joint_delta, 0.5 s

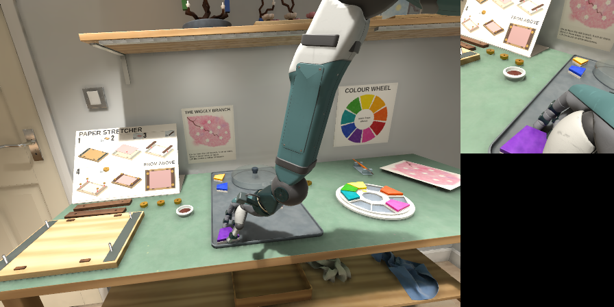R joints -14 66 103 -36 46, 626 174 23, 19 49 -85, 93 -36 0, 27, tips 15 18 125, 15 76 126, 7 43 74. Torso joints 744. Base. Camera 212 423 406, 79 -53 -31, -57 -82 -6

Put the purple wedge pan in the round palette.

R500489476571405483t500508499i500492499m500500495 B500500500
